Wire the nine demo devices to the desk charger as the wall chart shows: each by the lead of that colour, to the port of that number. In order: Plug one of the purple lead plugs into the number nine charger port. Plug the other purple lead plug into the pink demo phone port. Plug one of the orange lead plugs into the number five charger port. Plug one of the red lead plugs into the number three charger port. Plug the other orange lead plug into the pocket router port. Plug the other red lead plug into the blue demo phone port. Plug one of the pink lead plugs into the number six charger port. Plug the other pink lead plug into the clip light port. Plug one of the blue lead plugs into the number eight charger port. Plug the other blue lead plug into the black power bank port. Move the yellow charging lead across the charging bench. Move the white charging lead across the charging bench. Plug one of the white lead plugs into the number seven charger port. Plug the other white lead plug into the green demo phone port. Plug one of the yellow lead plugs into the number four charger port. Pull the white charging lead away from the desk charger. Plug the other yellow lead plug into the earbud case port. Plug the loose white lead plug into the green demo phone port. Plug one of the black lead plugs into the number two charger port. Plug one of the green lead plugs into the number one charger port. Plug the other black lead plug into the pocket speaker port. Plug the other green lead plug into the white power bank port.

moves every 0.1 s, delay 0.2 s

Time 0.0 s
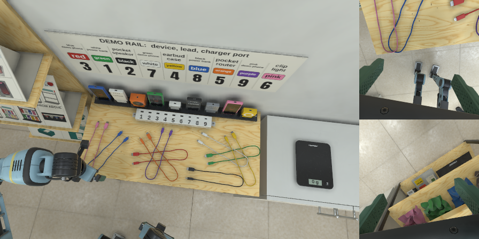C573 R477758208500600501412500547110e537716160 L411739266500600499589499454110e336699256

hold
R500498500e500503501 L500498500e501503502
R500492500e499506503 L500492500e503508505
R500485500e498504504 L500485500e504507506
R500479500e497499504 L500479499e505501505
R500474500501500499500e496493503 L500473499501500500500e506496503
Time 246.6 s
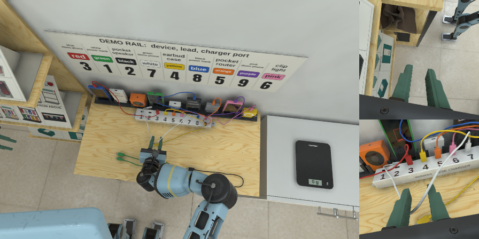C573 R472766307511543590599500488027e531701245 L323746294541591490477500403022e289699224

R470503505e472505510
R469503503e472505509
R471501497e475506507
R475500487e480506505
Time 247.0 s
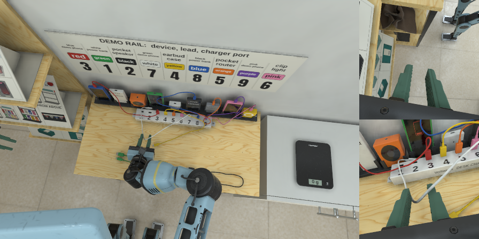C573 R458767310511543590599500487027e519705250 L323746294541591490477500403022e290698224

R481497479e486504503
R486496474e491503502
R490496474e493503501
R492496476e494503501
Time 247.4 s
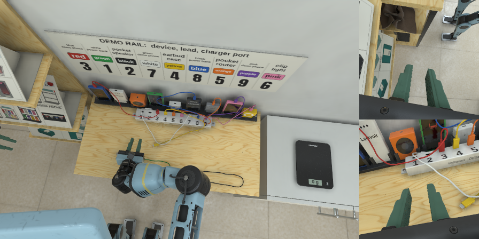C573 R448767304511543590599500488027e510707253 L323746294541591490477500403022e290698224

R494497481e495502501
R496499486
R498499492
hold
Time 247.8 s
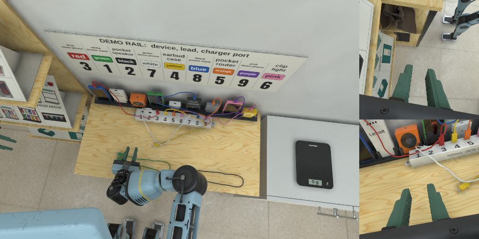C573 R445765294511543590599500488027e508708253 L323746294541591490477500403022e290699224

hold
R500500500
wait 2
R503500504498505506500
R506499507496510512500
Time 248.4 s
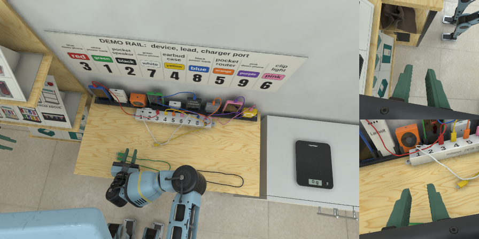C573 R444765292511543590599500488027e507708253 L323746294541591490477500403022e289699224

R510499510494515518500
R512499512492519522500
R512499513492521524500
R511498513493522524500
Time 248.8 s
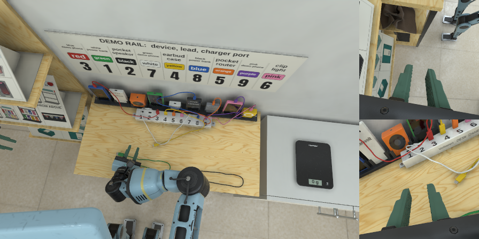C573 R448765297517554582591523466027e513712251 L323746294541591490477500403022e289699224

R511498513493522523500
R510498512493522523500
R509499511494523523500
R509498512495523523500e506508495
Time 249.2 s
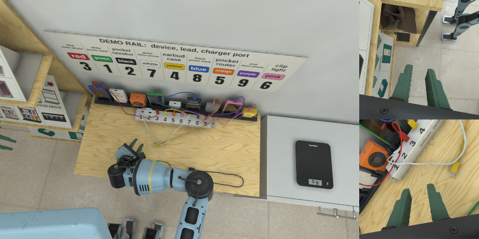C573 R453764302520568571566544439027e517716249 L323746294541591490477500403022e289699224

R509498512495523523500e506507496
R508499512495523522500
R507500512494523522500
R506499513495524522500
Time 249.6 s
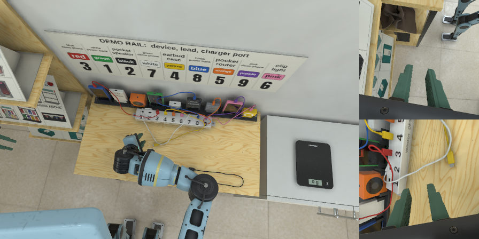C573 R457764307516581556515554417027e520722246 L323746294541591490477500403022e290699224

R506500513495524522500
R504501513495524522500
R504501513495524521500
R502501514495524521500
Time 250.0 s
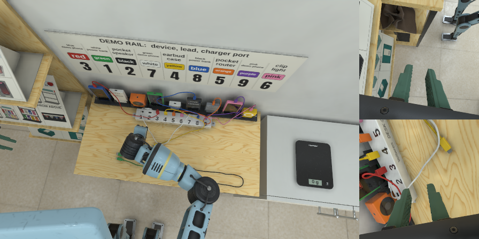C573 R459763312506588546472546416027e520725245 L323746294541591490477500403022e289699224

R501502514494524522500
R500503514494524521500
R499503513496521519500
R499503510496517516500e498505498
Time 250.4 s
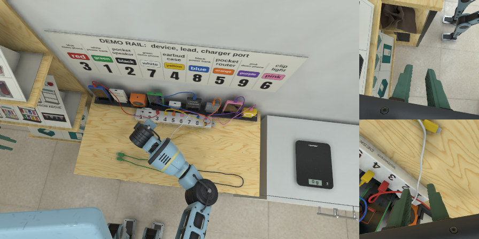C573 R460764319490592538427519434027e518731243 L323746294541591490477500403022e289699224

R499503508497513512500
R499502506498510508500
R499502502499505504500
hold
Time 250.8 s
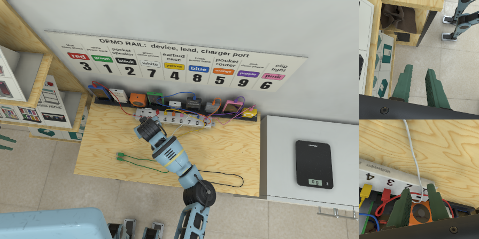C573 R460766323481591537414502450027e517732242 L323746294541591490477500403022e289699224

hold
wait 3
R500499500
hold
hold
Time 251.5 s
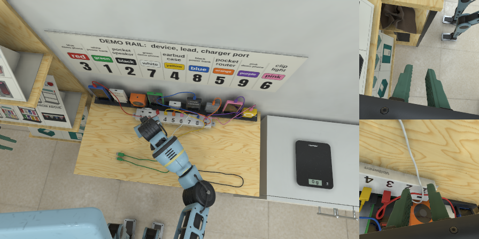C573 R460766323480591537412500452027e517733242 L323746294541591490477500403022e290699224

hold
R499504502
R498508503
R496513504
R496515506
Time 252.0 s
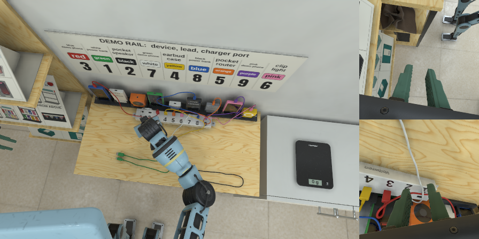C573 R459767323480591537412500452027e516733242 L323746294541591490477500403022e289699224

R497514506
R498511504
R498509503
R498506502
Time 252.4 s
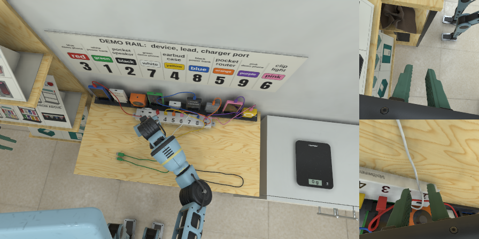C573 R458772326480591537412500452027e513735243 L323746294541591490477500403022e290699224

R499503501
hold
hold
R500500500500500500473
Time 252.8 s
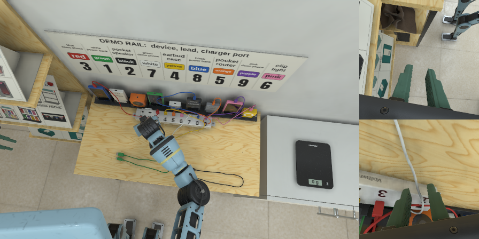C573 R457775327480591537412500452027e512735243 L323746294541591490477500403022e290699224

hold
hold
hold
hold
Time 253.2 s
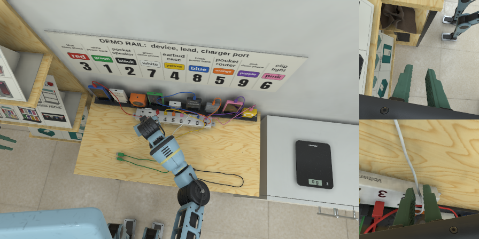C573 R457775327480591537412500452003e512735243 L323746294541591490477500403022e289699224

hold
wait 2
R500493499
R500485499
R499477498
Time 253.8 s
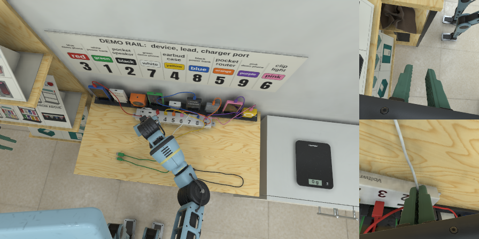C573 R457775326480591537412500452002e512735243 L323746294541591490477500403022e290699224

R498472496
R496470494
R494472492
R491475488
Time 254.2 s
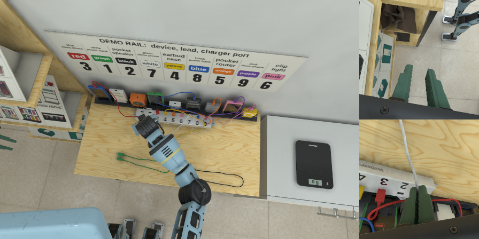C573 R457764325480591537412500452002e513731244 L323746294541591490477500403022e290699224

R488478485
R487483485
R488488486
R491492489e500496502
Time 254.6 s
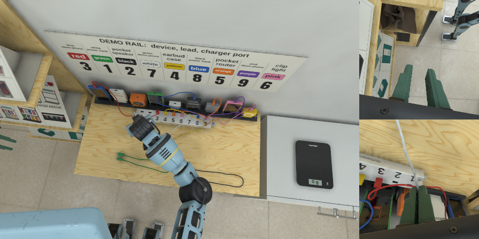C573 R453754320480591537412500452002e514729245 L323746294541591490477500403022e290699224

R493494493
R497496497
R499500498
hold
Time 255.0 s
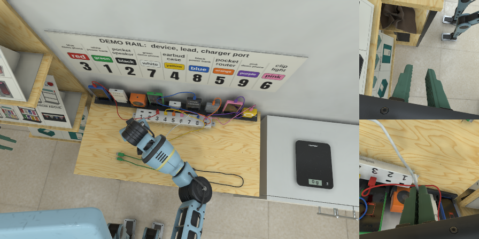C573 R449750316480591537412500452002e513728246 L323746294541591490477500403022e290699224

hold
hold
R493503495500496500500
R487507489500492500500
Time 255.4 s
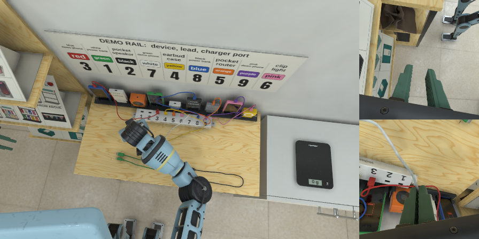C573 R448750315480591537412500452002e513728246 L323746294541591490477500403022e290699224

R483513484500489500500
R484519483500486500500
R490526485500485500500
R498530489500485501500
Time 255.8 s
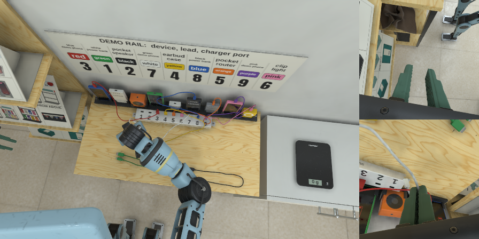C573 R443754310475591534420500441002e513732244 L323746294541591490477500403022e289699224

R504532492500485501500
R507531494500486500500
R509531494500492500500
R510530494
